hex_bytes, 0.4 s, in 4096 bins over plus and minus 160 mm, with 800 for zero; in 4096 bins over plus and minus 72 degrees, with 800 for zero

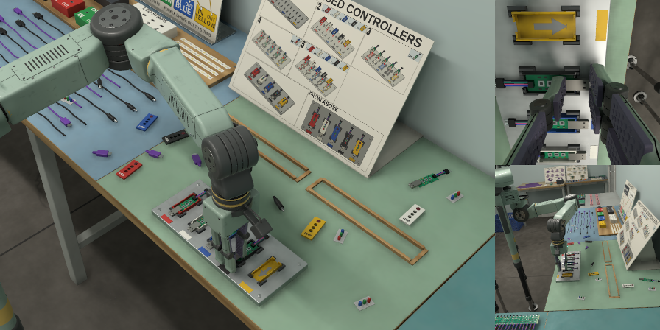R -28 969 782, 1 100 0, -73 0 -68, 24. Base. Camera 1006, 0 69 72, 100 0 0

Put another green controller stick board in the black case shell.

7FD80581A800800800ACE800800800
